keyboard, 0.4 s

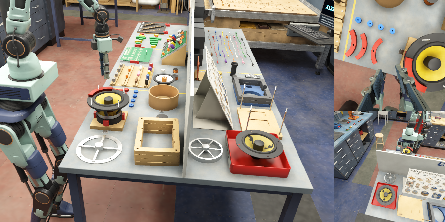R -271 639 1365, 1 100 -1, 46 -1 -89, 34. Base. Camera 831, 2 53 85, 100 -4 0

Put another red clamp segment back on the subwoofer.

> d17 f64 w60 e18
